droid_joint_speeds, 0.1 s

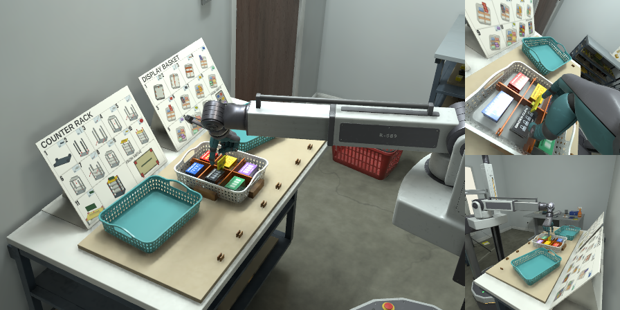R joints -30 87 206 -31 -92 111, 698 265 125, 9 12 -99, 21 -97 -10, 34, tips 15 11 122, 15 84 123, 7 36 86, -8 31 78, -18 32 70. Torso joints 704. Base. Camera -297 1367 1139, 54 -63 -56, -76 -65 1

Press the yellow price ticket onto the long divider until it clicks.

[0.01, 0.01, 0.055, 0.14, -0.16, -0.07, 0.64, 0.000, 0.000, 0.000, 0.000, 0.000, 0.000, 0.000, 0.000, 0.000, 0.000, 0.000, 0.000, 0.000, 0.000, 0.000, 0.000, 0.000, 0.000, 0.00]
